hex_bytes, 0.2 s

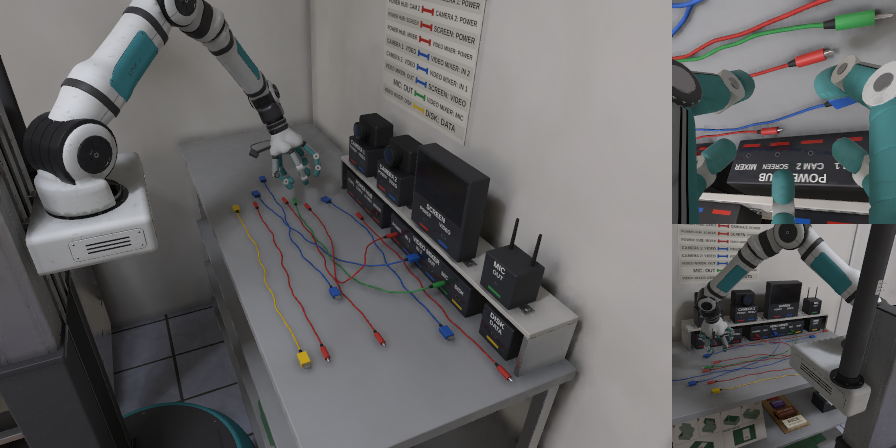R -102 644 1276, 38 91 -16, 76 -21 62, 72, tips 0 -44 147, 42 -14 147, 26 36 147, -26 35 147, -43 -13 147. Base. Camera 755, 0 53 85, 100 0 0

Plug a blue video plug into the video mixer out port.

81186384B8CE864B548A4800800800800800800800800800800800800800800800800800800
